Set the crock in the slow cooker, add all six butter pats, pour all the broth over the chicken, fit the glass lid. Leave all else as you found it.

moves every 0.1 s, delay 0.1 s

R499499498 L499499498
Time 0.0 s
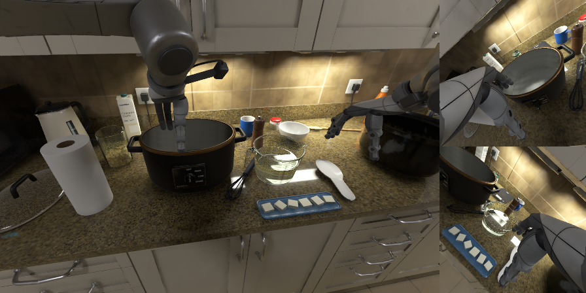C532 R587566358500600500462500592103t509490633i525612635m507613635r489613631e644566280 L474555352500600500538500407104t509510633i525388635m506387635r489387631e407497286

R499496498 L499497498
R500490498e500491500 L499491499e502493502
R500482499e500483500 L500482499e502484502
R499476498e500477501 L500476498e502479501
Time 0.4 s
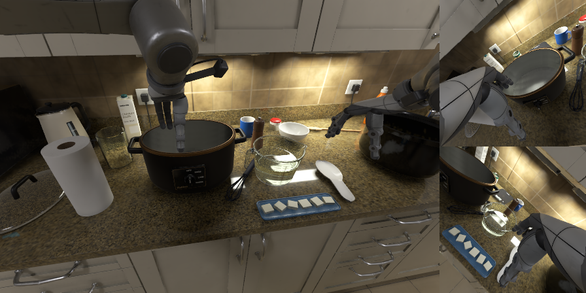C532 R587565358500600500462500592103t509490633i525612635m507613635r489613631e644565280 L474554352500600500538500408104t509510633i525388635m506387635r489387631e407497285

R499474498e500476502 L499474497e502479500
R500477498e500479501 L499477498e501481501
R499479499e500480501 L499479499e501482502
R499480499e500480500 L500481499e501482502
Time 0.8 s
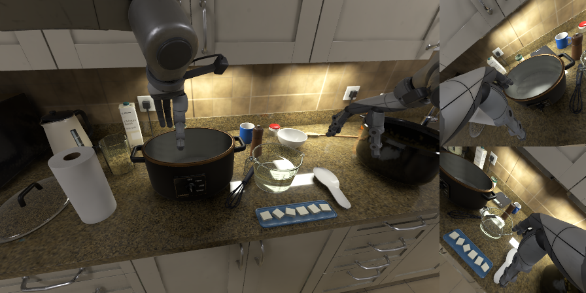C532 R587564358500600500462500592103t509490633i525612635m507613635r489613631e644565281 L474553352500600500538500407104t509510633i525388635m506387635r489387631e407497285

R499479499e500479500 L500480498e501481502
R500479498e500480500 L499480498e501481502
R500484498e500483498 L499484498e501482503
R499492498
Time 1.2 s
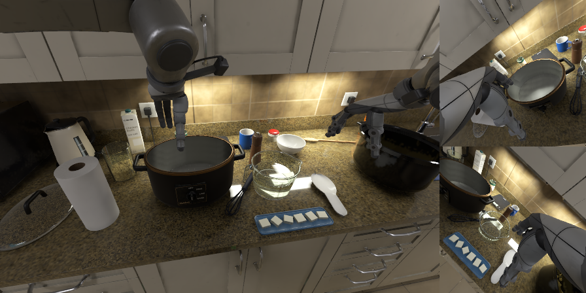C532 R587565358500600500462500592103t509490633i525612635m507613635r489613631e644566280 L474554352500600500538500407104t509510633i525388635m506387635r489387631e407497286

R499498498
hold
hold
hold
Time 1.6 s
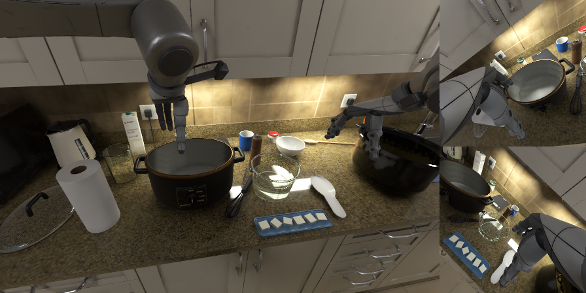C532 R587566358500600500462500592103t509490633i525612635m507613635r489613631e644566280 L474555352500600500538500407104t509510633i525388635m506387635r489387631e407498286

hold
L499498498 B501497497
B502492491
B504485484
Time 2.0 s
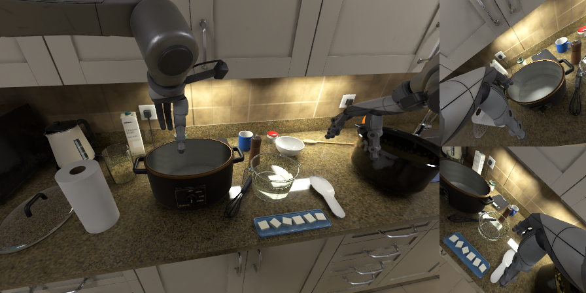C532 R587565358500600500462500592103t509490633i525612635m507613635r489613631e645566281 L474555352500600500538500407104t509510633i525388635m506387635r489387631e408498286

B506479477
B508473471
B509467465
B509462459
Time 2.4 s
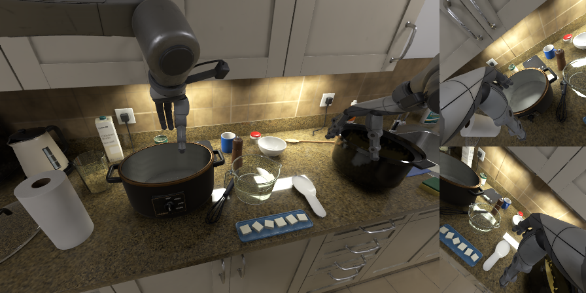C532 R588566358500600500462500593103t509490633i525612635m507613635r489613631e645566280 L475555352500600500538500407104t509510633i525388635m506387635r489387631e408498286

B510457454
B512453449
B513449445
B513446442
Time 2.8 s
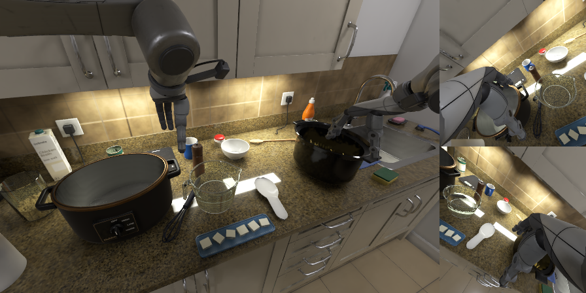C532 R588566358500600500462500593103t509490633i525612635m507613635r489613631e645566280 L475555352500600500538500407104t509510633i525388635m506387635r489387631e408497286

B513443439
B514441437
B514439435
B514439435
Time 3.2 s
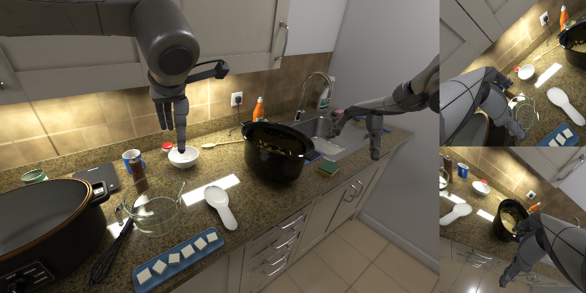C532 R588566358500600500462500593103t509490633i525612635m507613635r489613631e645566280 L474555352500600500538500407104t509510633i525388635m506387635r489387631e408497285

B514440435
B514440435
B513442437
B513444440
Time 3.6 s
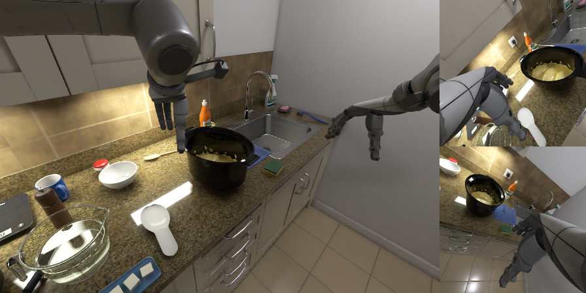C532 R587566358500600500462500592103t509490633i525612635m507613635r489613631e644566279 L474555352500600500538500407104t509510633i525388635m506387635r489387631e407497285

B513447443
B512451447
B511455451
B510459456
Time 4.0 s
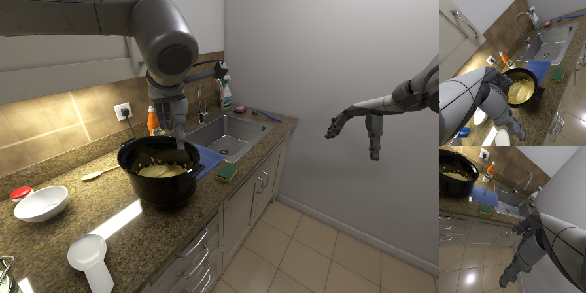C532 R587566358500600500462500592103t509490633i525612635m507613635r489613631e644566279 L474555352500600500538500408104t509510633i525388635m506387635r489387631e406497285

B509464462
B508470467
B507476473
B505482480
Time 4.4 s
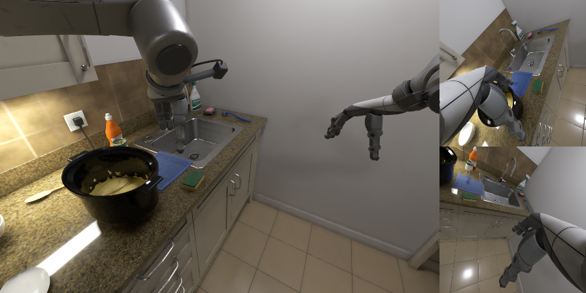C532 R587566358500600500462500592103t509490633i525612635m507613635r489613631e643566280 L474555352500600500538500408104t509510633i525388635m506387635r489387631e406497285

B503488487
L498499497 B502494494
hold
hold
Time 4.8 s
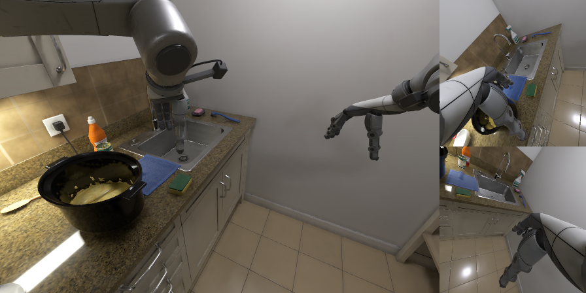C532 R587566358500600500462500592103t509490633i525612635m507613635r489613631e644566280 L473555352500600500538500408104t509510633i525388635m506387635r489387631e406497285

hold
hold
hold
hold
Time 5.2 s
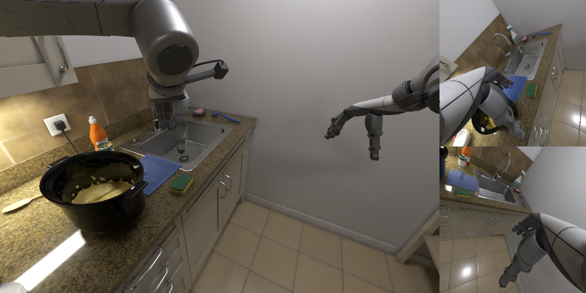C532 R587566358500600500462500592103t509490633i525612635m507613635r489613631e644566280 L474555352500600500538500407104t509510633i525388635m506387635r489387631e407497286

hold
hold
L499499498
L502500497500500498500
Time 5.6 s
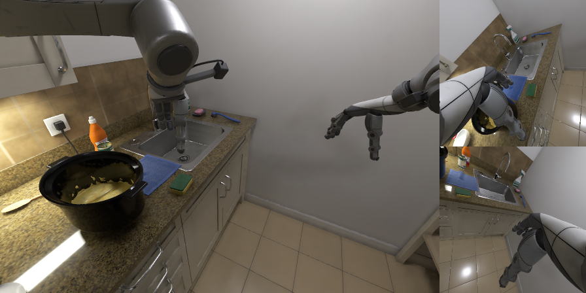C532 R587565358500600500462500592103t509490633i525612635m507613635r489613631e644566280 L474555352500600500538500407104t509510633i525388635m506387635r489387631e407497286

L506502495499499494500e499502501
L511503491497497488500e497501499
L516503487495495483500e494502498
L521502484494493477500e491503498
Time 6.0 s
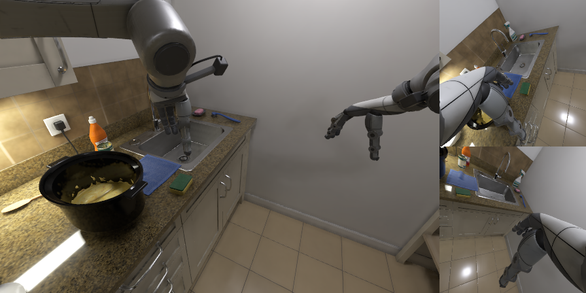C532 R587565358500600500462500592103t509490633i525612635m507613635r489613631e644566280 L480556349517599496541489409104t509510633i525388635m506387635r489387631e405498285

L526499482492491472500e488504497
L530493480489487467500e486504495
L532487479486483462500e484506494
L531478482482479458500e481507493
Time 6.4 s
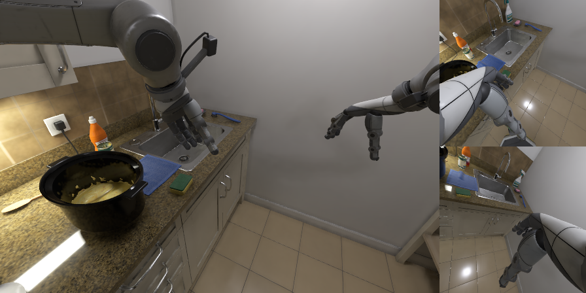C532 R587566358500600500462500592103t509490633i525612635m507613635r489613631e644566280 L495553341562578490544455423104t509510633i525388635m506387635r489387631e399499282

L528467487478474454500e480507492
L521458495474469452500e479508491
L511452505470466450500e478509490
L498449517466463449500e477510489
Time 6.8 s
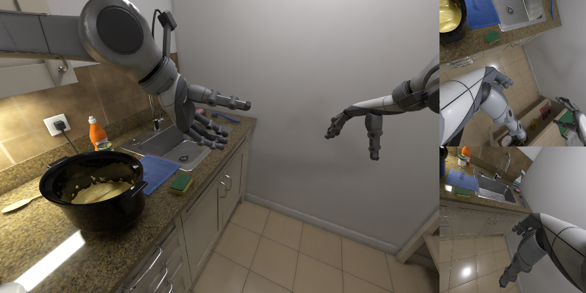C532 R587565358500600500462500592103t509490633i525612635m507613635r489613631e644566280 L507534340598517510519408467104t509510633i525388635m506387635r489387631e390500277

L481450529462460449500e477511488
L464458539459457448500e476511487
L447471545458456448500e477511486
L432487547457455449500
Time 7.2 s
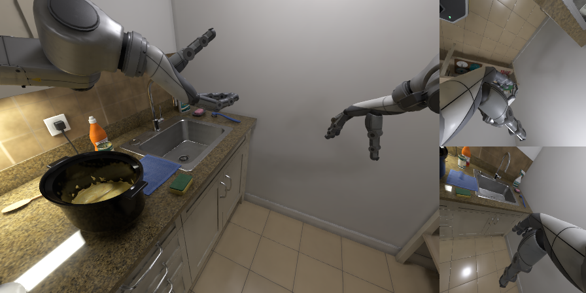C532 R587566358500600500462500592103t509490633i525612635m507613635r489613631e644566280 L492514359564475572449416516104t509510633i525388635m506387635r489387631e381504271

L421504544458454450500
L414521537459454452500
L411537526461454454500e481511485
L413548513463454457500e483511485
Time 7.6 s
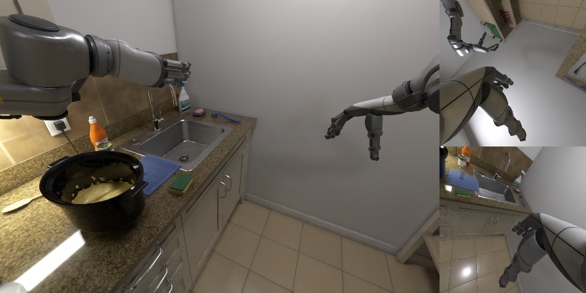C532 R587566358500600500462500592103t509490633i525612635m507613635r489613631e644566280 L453524378493512599402481495104t509510633i525388635m506387635r489387631e372507263

L417556499465456462500e485509485
L426558487469458467500e488506486
L436557478472459471500
L446553472475462476500
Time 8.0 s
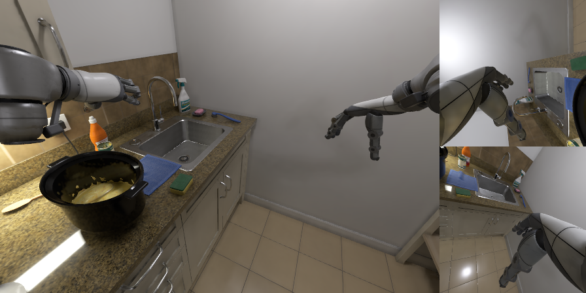C532 R587565358500600500462500592103t509490633i525612635m507613635r489613631e645566280 L419551373460567562424513436104t509510633i525388635m506387635r489387631e366510256

L457546469479468481500
L466539469482473485500
L475531473485478489500
L482522478489483493500
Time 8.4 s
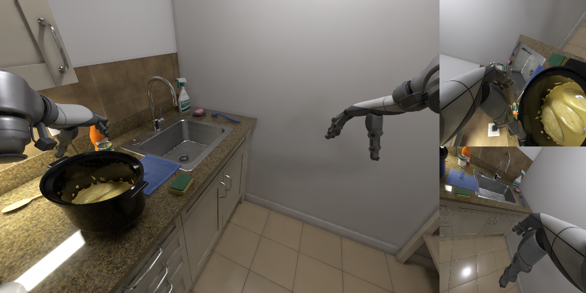C532 R588566358500600500462500592103t509490633i525612635m507613635r489613631e645566280 L404570359461589523460506409104t509510633i525388635m506387635r489387631e363512252

L490513485493489496500
L496505492
hold
hold
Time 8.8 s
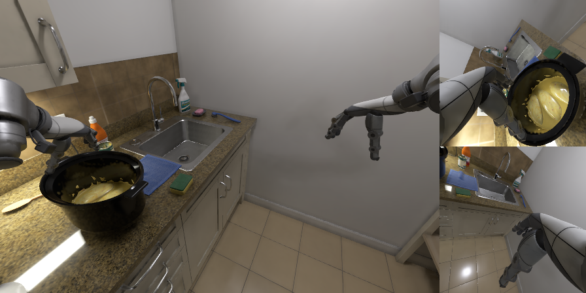C532 R588566358500600500462500592103t509490633i525612635m507613635r489613631e644566280 L401574355463592514469501405104t509510633i525388635m506387635r489387631e362512251

L499499499
hold
hold
hold
L499499497
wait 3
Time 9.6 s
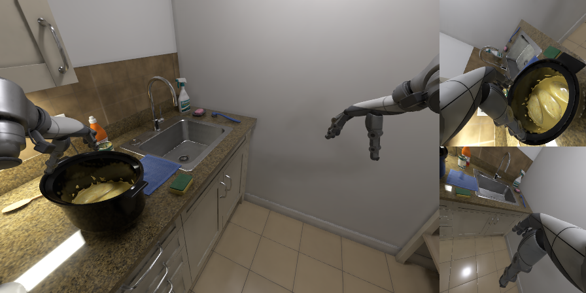C532 R588566358500600500462500592103t509490633i525612635m507613635r489613631e645566280 L401574355463592514469501405104t509510633i525388635m506387635r489387631e362512251

Re498504505
Re495513511
Re493518515
Re491519517
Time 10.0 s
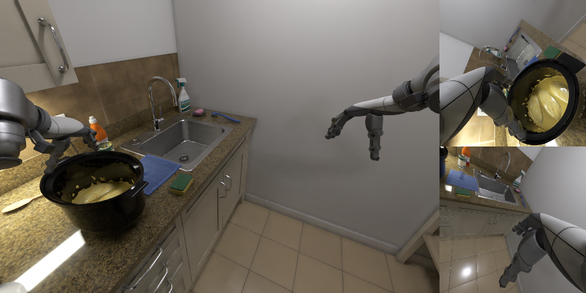C532 R588566358500600500462500593103t509490633i525612635m507613635r489613631e643571284 L401574355463592514469501405104t509510633i525388635m506387635r489387631e362512251

Re490519518
R491500504t500503501i500497501m500497500r500497500 L494501501t500497501i500503501m500503500r500503500
R473503515500501500500t500504501i500498501m500499500r500496500 L484506509500501500500t500495501m500501500r500504500
R459505524500502500500t500517503i500491502m500495500 L476509515500502501500t500483503i500509502m500505500
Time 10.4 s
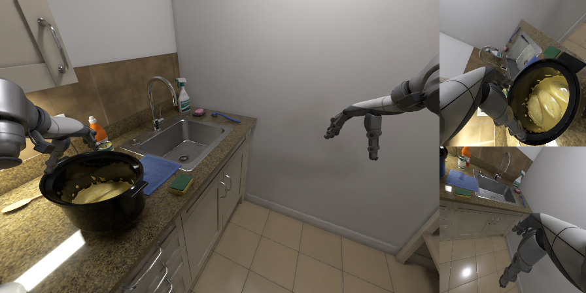C532 R585566360500600500462500593103t509491634i525611635m507611635r489611631e639573291 L399574356463592514468501405103t509508634i525389635m506389635r489389631e362513251

R454506527500503500500t500501500i500500499m500498500 L473512517t500499500i500501500m500502500
R455506527501503500500t499504501i500501500m500498501e490464525 L473512517501501501500t499496500i500501500m500503500
R457505526t499515501i500497501m500495501e487463525 L474510516501502501500t499507498i500497499m500499500
R458505525501502501500t499496499i500505499m500500499e486463525 L476509515501502501500
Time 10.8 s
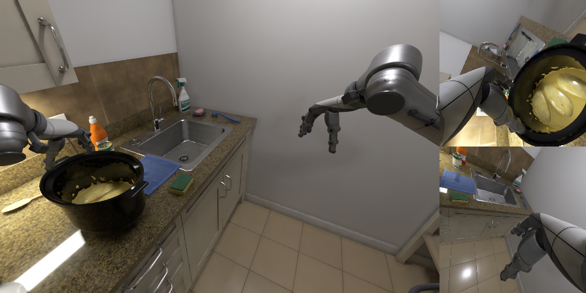C532 R566569372501600499466502594091t510499635i525605637m506608636r489609631e636555301 L388580364462591515466501406092t510501635i525393636m506392635r489391631e362518254

R461505523501503501500t499496499i500504499m500500499e480481532 L477508514501502501500m500499500
R462504523t498488497i500505498m500503499e473507541 L477509514500502501500
R459506525502502501500 L477510516500501501500e504506512
R456506527501502501500m500501500 L477508517501501501500
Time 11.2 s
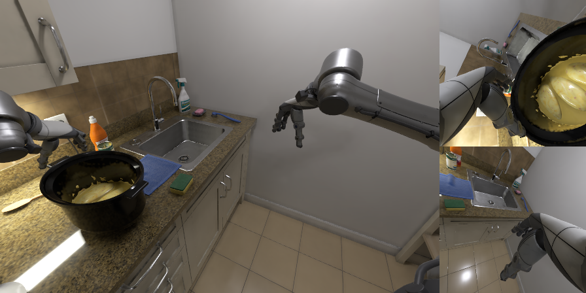C532 R549571384501600499469501595094t510496634i525606637m506608635r489609631e625554318 L378584372461591515463500407098t509506634i525392636m506391635r489391631e363520258

R455506525501502501500e456519545 L477508515501501501500
R455506520501503500500i501505498e456515539 L478508512501501501500
R455505512501504500500e458514533 L481505511
R455505504501505500500e458513529 L483504510
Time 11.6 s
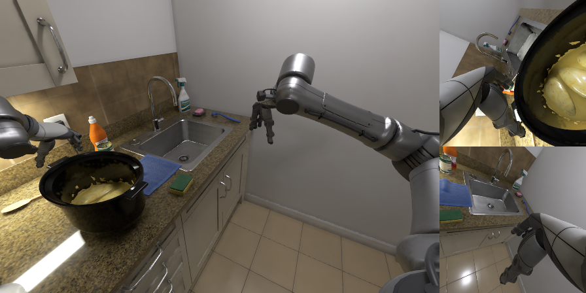C532 R530575394501600499473502596096t509494634i525604637m506609635r489609631e607561334 L368588378460590516462500408098t509506634i525392636m506391635r489391631e364524262

R455505496501507500500i500505498e458509526 L485504509
R455505488501508500500e458507523 L489503508
R455505480501509500500e460499520 L492502505
R455505474501510500500e464485517 L495500502
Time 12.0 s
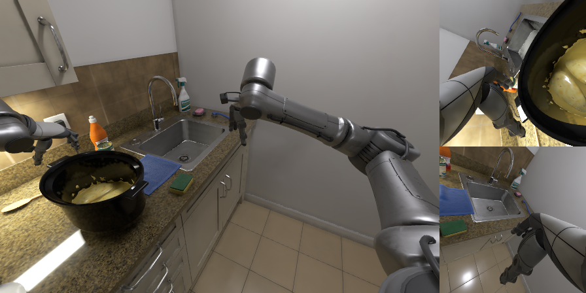C532 R510578392501600499484501599096t509494634i524604637m506609635r489609631e590562344 L362590383460590517462500408098t509506634i525392636m506391635r489391631e366526265

R456504472500510499500e464474516 Le503502506
R456504472500510499500e461471515
R456505472500510500500e457470512
R456505473500510500500e453466509
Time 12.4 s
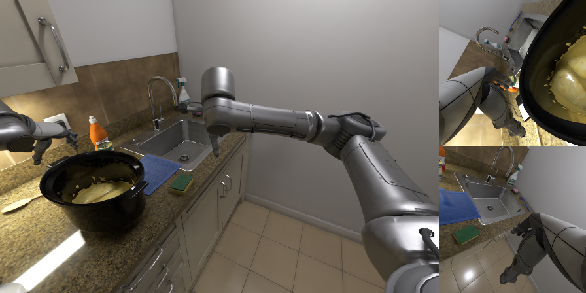C532 R490580380503600500500500600096t509494634i524604637m506609635r489609631e573550351 L361590384460590517462501408098t509506634i525392636m506391635r489391631e366526265

R456505473500510500500e450465506
R456504473500510500500e446465502
R457504472499511500500e445466498
R457505473499510500500e443466493
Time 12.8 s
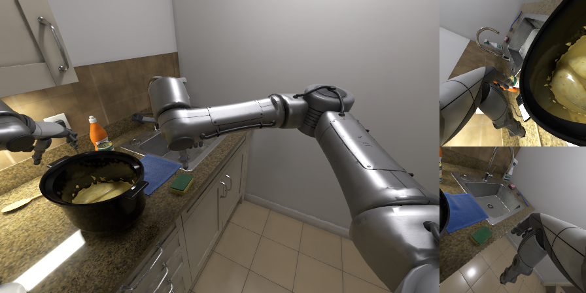C532 R470583369504600499516500599096t509494634i524604637m506609635r489609631e551534351 L361590384460590517462500408098t509506634i525392636m506391635r489391631e366526265

R457506475500509500500e443466488
R459506476500509500500e444468483
R462507478500508500500e447473480
R466507481500507500500e452481480
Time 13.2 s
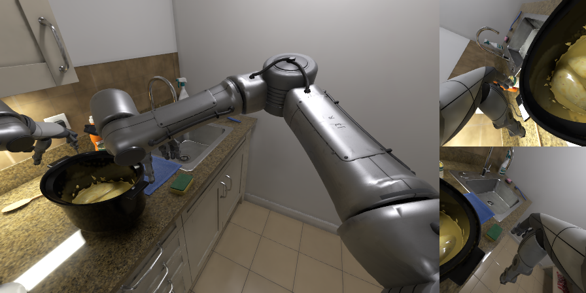C532 R451586358505600498531500595096t509494634i524604637m506609635r489609631e526519344 L361590384460590517462501408098t509506634i525392636m506391635r489391631e366526265

R472507486500505500500e462496486
R479506490500503501500e472506492
R487505493500502501500
R493503496
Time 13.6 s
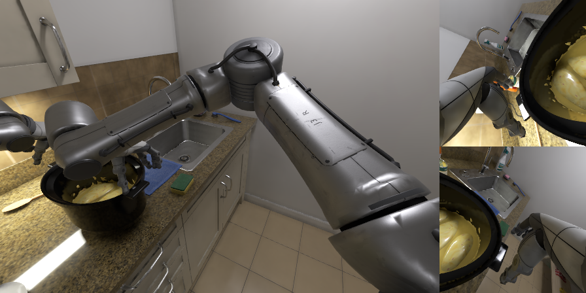C532 R440590353505600498538500593096t509494634i524604637m506609635r489609631e514518340 L362590384460590517462501408098t509506634i525392636m506391635r489391631e367526266

R498501497500501500500
hold
hold
hold
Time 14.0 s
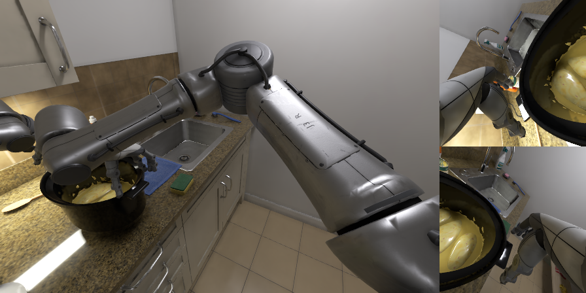C532 R438591352505600498539500592096t509494634i524604637m506609635r489609631e512519339 L362590384460590517462501408098t509506634i525392636m506391635r489391631e366526266

hold
hold
R502498499 L503499499
R503498499 L504498499
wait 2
